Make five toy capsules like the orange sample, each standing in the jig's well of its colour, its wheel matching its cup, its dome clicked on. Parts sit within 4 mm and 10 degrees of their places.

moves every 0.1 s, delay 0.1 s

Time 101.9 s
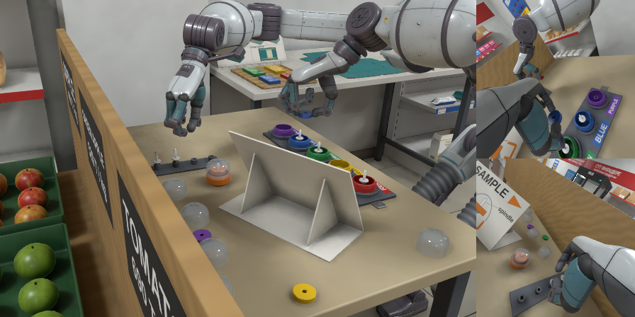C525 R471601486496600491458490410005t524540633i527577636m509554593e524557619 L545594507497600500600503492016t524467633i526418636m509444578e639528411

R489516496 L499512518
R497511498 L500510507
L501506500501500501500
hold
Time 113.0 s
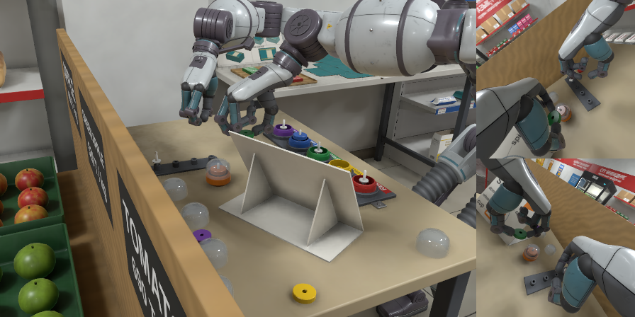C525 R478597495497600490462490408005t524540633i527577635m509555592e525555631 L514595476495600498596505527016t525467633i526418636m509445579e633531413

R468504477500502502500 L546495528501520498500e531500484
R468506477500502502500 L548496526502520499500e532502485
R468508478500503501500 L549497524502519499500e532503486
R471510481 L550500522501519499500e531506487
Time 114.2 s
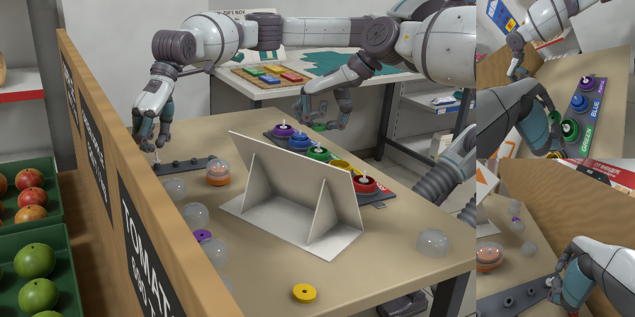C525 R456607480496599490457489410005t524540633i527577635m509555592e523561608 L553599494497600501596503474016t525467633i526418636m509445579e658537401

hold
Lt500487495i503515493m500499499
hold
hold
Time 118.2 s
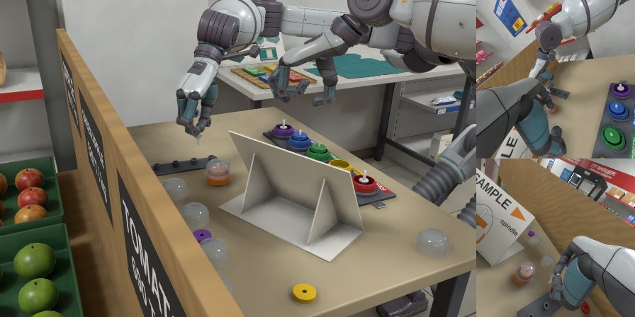C525 R487596479494599490453489413000t524546632i528567635m509556579e524550619 L536575469497600501597503477028t524475633i525409635m509446593e660531402

R554495497501502499500 L478489450499497501500
R554496497501502499500 L480493448499497501500
R554497498500502499500e501491501 L482497447
R554498498500502499500e501490498 L485500446499498500500e502507498
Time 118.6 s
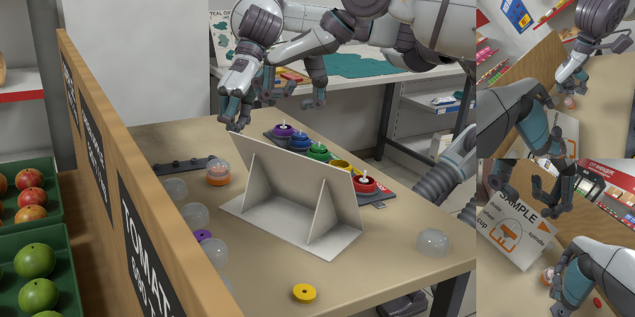C525 R509594478494599491449489414000t524546632i528567635m509556579e525547621 L527572448497600501598503480028t524475633i525409635m509446593e660534402

R554499498501502499500e501490494 L489502446499497500500e503506498
R554498497501502499500e500493490 L491505446499497501500e503505498
R554500497500503500500e500494487 L494510446499497501500e504509497
R554502497500503500500e500494484 L496513446e504510497
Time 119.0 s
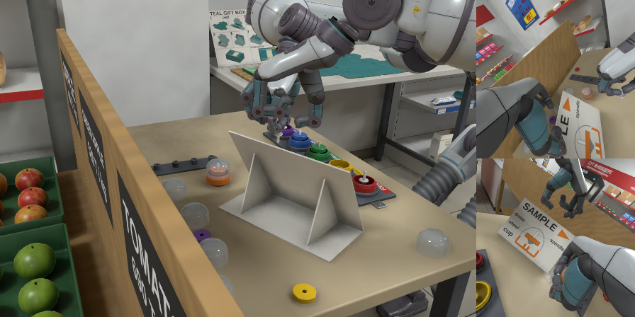C525 R532594478494599491446489417000t524546632i528567635m509556579e525544618 L523574425497600501599504484028t524475633i525409635m509446593e661537401

R554503497e500494481 L499515446500498500500e504510497
R553506497501502499500e500496478 L502518447500497500500
R550508497501502499500e500497476 L504522449e504507497
R541512498e500500478 L506526451499498500500e506515496
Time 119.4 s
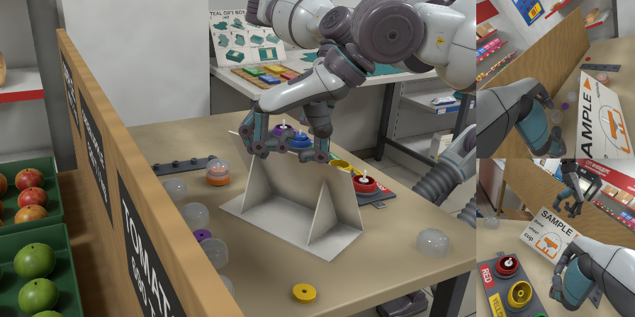C525 R554596477494599491443489418000t524546632i528567635m509556579e525542609 L523581403497600501599503487028t524475633i525409635m509446593e663541400

R530515499501501500500e500503482 L508529453499498500500e506518496
R516516500e499507489 L510536457499498500500e508519495
R505511499e499505496 L509537461499498501500e508515497
R501507500 L509543469
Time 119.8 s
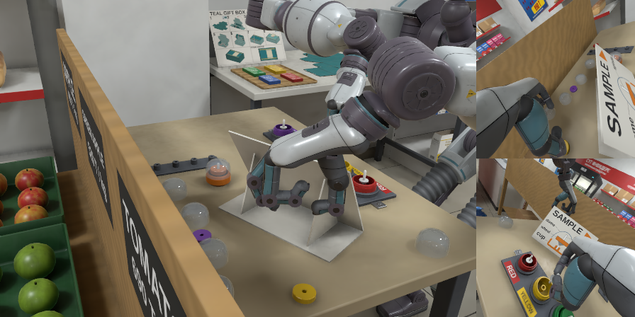C525 R562601476494599492442490419000t524546632i528567635m509556579e525544604 L527595385497600501599503489028t524475633i525409635m509446593e665548398

L508545476
L507542484499499500500
L504536491
L501525497e502507500
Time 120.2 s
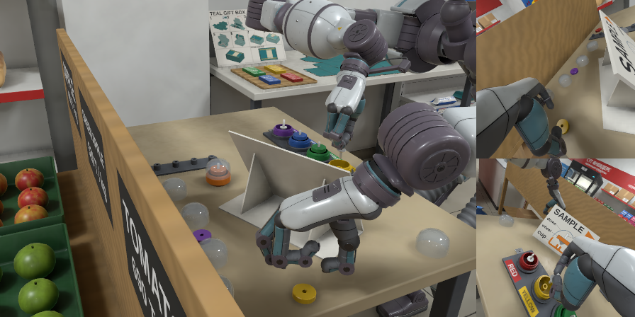C525 R562602476494599492442490419000t524546632i528567635m509556579e525544604 L529611377497600500599503490028t524475633i525409635m509446593e667554397

L500516500e500503500
L500506501
hold
hold
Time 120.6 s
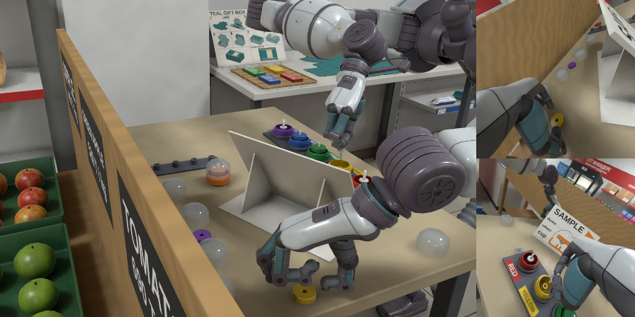C525 R562602476494599492443490419000t524546632i528567635m509556579e525544604 L530617377496600500599504490028t524475633i525409635m509446593e667556397

L500500500
hold
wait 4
R500504500 L500504500
R500509500 L500508499
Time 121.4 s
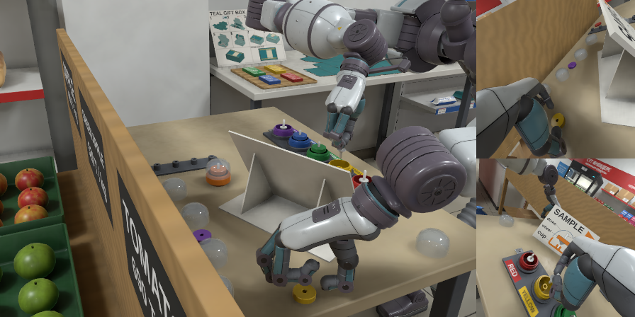C525 R562602476494599492443490419000t524546632i528567635m509556579e525545604 L530617377496600500599504490028t524475633i525409635m509446593e667557397

R500513500 L500511499
R500513500 L500509500
R500511500t501504499i501495497 L500507500
R500508501 L500505500
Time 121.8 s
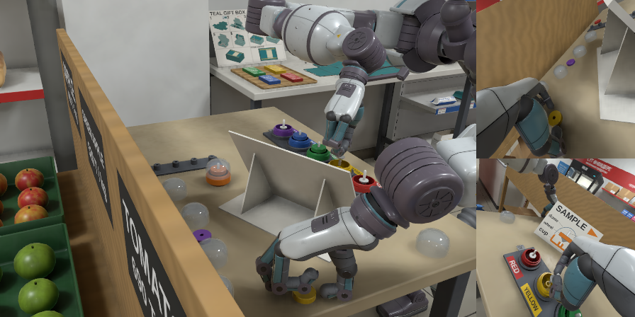C525 R562608476494599492443490419000t524546633i528567635m509556579e524548603 L530621377496600500599504490028t524475633i525409635m509446593e667558397

R500506500
R500506500
Re500498500
Lt501500501
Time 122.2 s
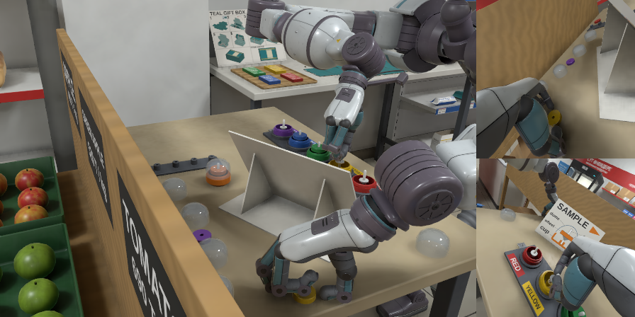C525 R562610477494599492443490419000t524546633i528567635m509556579e524549603 L530621377496600500599504490028t524475633i525409635m509446593e667559397

hold
hold
R500502499t501504499i501496498 Lt501499500i500502500
R499504499t500501500i500499500 Lt500495500i500505500
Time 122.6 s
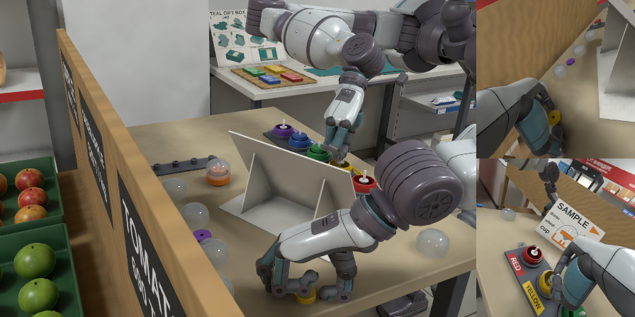C525 R562610476494599492443490419000t524546633i528567635m509556579e524549603 L530621377497600500599503490027t524474633i525409635m509446593e667559397

R499504499t500499500i500501500 Lt500492500i501508500
Lt500489500i501510500
R500501500t500499499i500501499 Lt500491500i501510500
Rt500499500 Lt500503500i500501500
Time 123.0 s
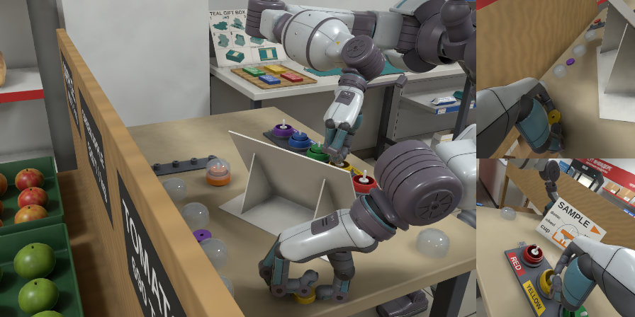C525 R562611476494599492443490419000t524544633i527569635m509556579e524550603 L530621377496600500599504490016t524467634i525416636m509446593e667559397

Rt500497500i499503500 Lt501498498i501505497m500500497
Rm500500501 L500501499t501492496i502510495m500501496
R500497499t500495500i499506500m500499502 Lt502489496i502511495
R500493500t500499500i500502500m500499506 L500499500t501487496i502513496m500500496
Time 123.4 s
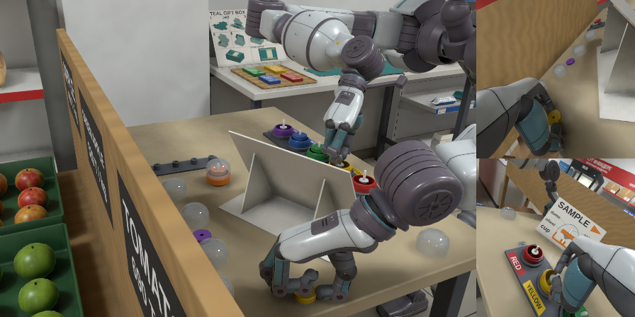C525 R562611476494599492443490419002t524541633i527572635m509556580e524550603 L530621377497600500599503490015t524468633i526418634m509446589e667559397

R500487500t500496500i499505500m500498509 Lt501487496i502513496m500500496
R498482500t500499500i500502500m500499509 L500499500m500500496
R489480501t500495500i499505500m500500507 L500499500i502513495m500500496
R477482503t500498500i500502500m500500505e500489517 L500498500m500500496
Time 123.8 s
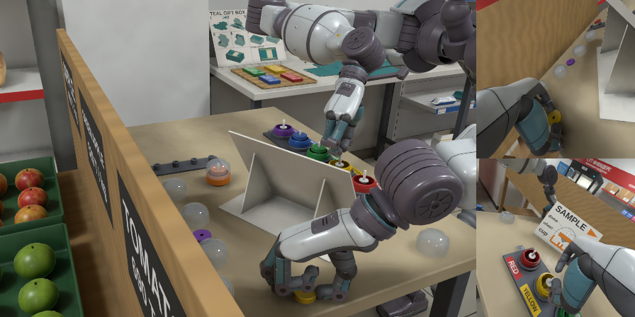C525 R560604476494599492443490419006t524538633i526576635m509554590e525546605 L530621377496600500599504490015t524468634i526419635m509446585e667558397

R466487505500500499500t500495500i499505500e501492520 L501495500
R459492507t500498500i500502500e500499524 L504491501m500500496
R456495506t500495500i499505500e500501523 L515488503
R456498507t500492501i499507500 L527488505
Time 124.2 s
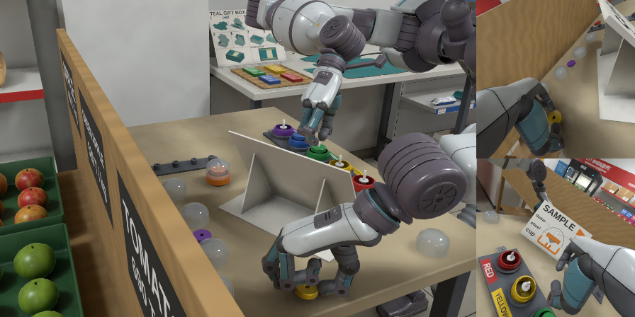C525 R544600479495600492443491419012t524534633i526581635m509554593e525545614 L532618378497600500599503490015t524468634i526419635m509446580e670557397

R457497506501501500500t500490501i499510500 L539484507501501500500t502487494m500498499e543493496
R458499506i499508500 L547484512501502500500e550494497
R457500506t500497500 L551485515501502500500e552498498
R456501507500500500500e500504513 L551487519e552501502
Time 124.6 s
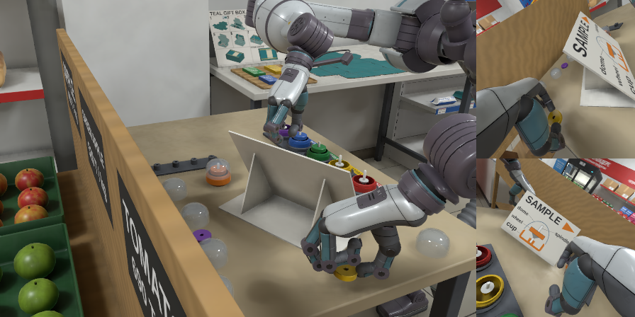C525 R526600481495600493442492419027t524525634i525591635m509554593e525546620 L550611382496600500599504489016t525467634i526418635m509444579e690555395

R456502507e501503511 L550487522501502499500e551502502
R456501506500500500500e501501510 L547486525
R457504507 L546487530501502499500
R457503506 L543486534502503499500
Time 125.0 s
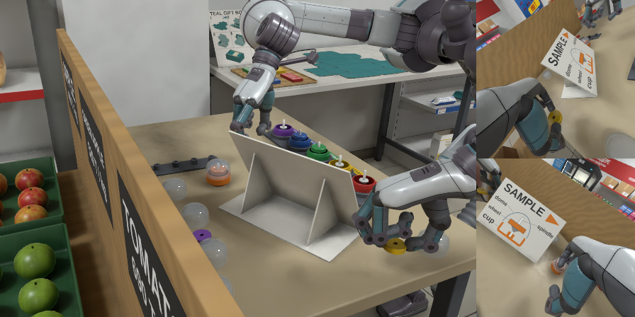C525 R508600484496600494442493419027t524525634i525591635m509554593e525548624 L570606392495600499599504487016t525467634i526418635m509444579e711556398

R456504506500500500500 L539487538502503499500
R456504506 L533487542501503499500
R456504507501501500500e499504497 L526488547501503499500
R457505507e499501495 L519488550501503499500
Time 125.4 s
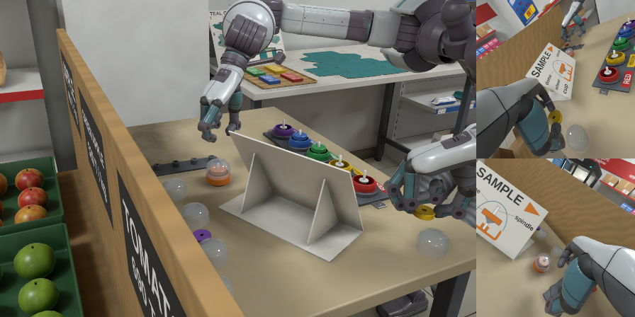C525 R490602486497600495442494419027t524525634i525591635m509554593e525551624 L585600410496600500598504483016t525467634i526418635m509444579e725559401

R457504506e499503495 L511489553501503499500
R457505506500500500500e499506494 L504489555501503499500
R457507506e498507490 L495491556501503499500
R457507506e498507489 L489492554501503500500
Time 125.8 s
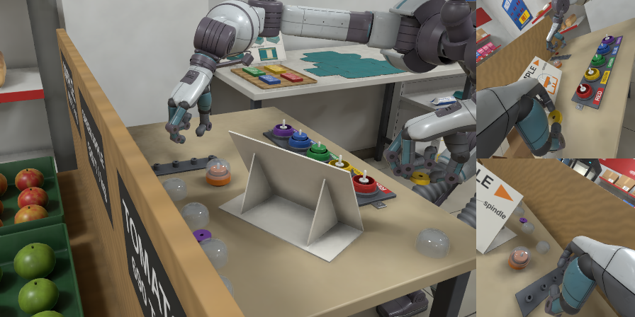C525 R472604489498600496442495419027t524525634i525591635m509554593e524552621 L587596432496600500598504479016t525467634i526418635m509444579e724558401

R457508506e498509488 L483494552
R457507506501500501500e499508486 L478495551501502500500e461486491
R458509506e499509483 L474497551501502500500e454484491
R458510506e499509481 L472498549501502500500e450484493
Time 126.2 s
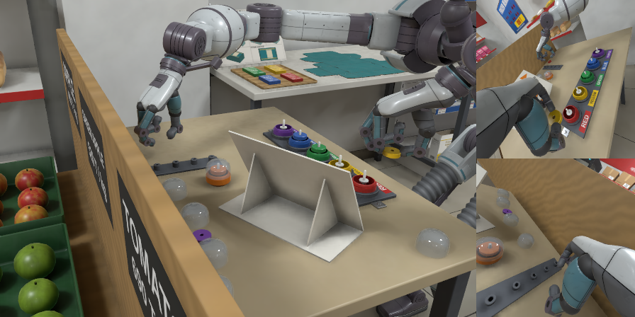C525 R454607491498600497442496418027t524525634i525591635m509554593e524556614 L579594454496600500597504476016t525467634i526418635m509444579e708553397

R462512506500501500500e499510480 L469500546501502500500e447486496
R467514505e499510480 L468502542e446487499
R475515503 L471505535500502500500
R484514502500500501500 L476508526
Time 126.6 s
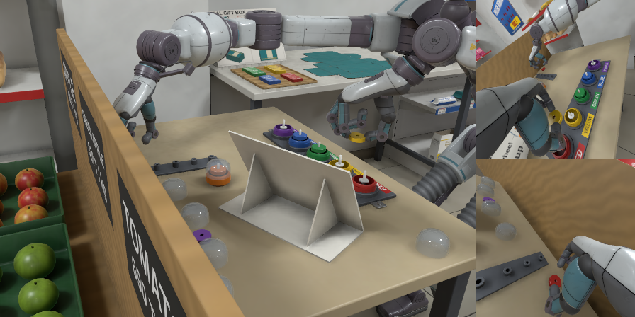C525 R440613493499600497442497419027t524525634i525591635m509554593e524561606 L566595471497600501597503474016t525467634i526418635m509444579e686547396

R493512501 L486510514
R498508500 L496510505
L501506500
hold
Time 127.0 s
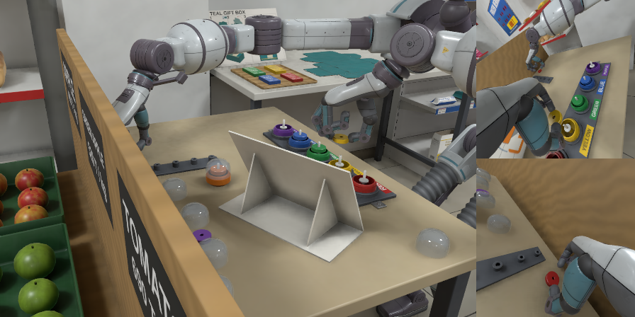C525 R438616493498600497442497419027t524525634i525591635m509554593e524563605 L562599475497600501596503473016t525467634i526418635m509444579e680548396

hold
hold
hold
L500500500
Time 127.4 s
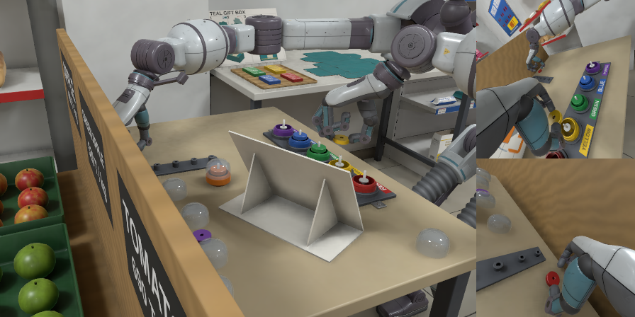C525 R438616493498600497442496419027t524525634i525591635m509554593e524563605 L562599475497600501596503473016t525467634i526418635m509444579e680548396

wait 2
R500504500 L501505501
R500508500 L503510501
R500510500 L502515501
R500509500 L501516500
R500507500 L500514500
